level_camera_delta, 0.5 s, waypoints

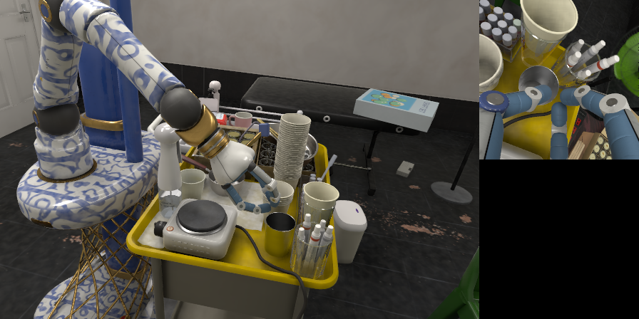R 86 391 548, 71 69 -14, -19 0 -98, 10, tips 0 -18 144, 9 5 143, -9 6 143. Camera 1425, 3 48 88, 100 -6 0

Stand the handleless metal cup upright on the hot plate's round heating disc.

R512524491500500500507t500499502i507504504m494504504
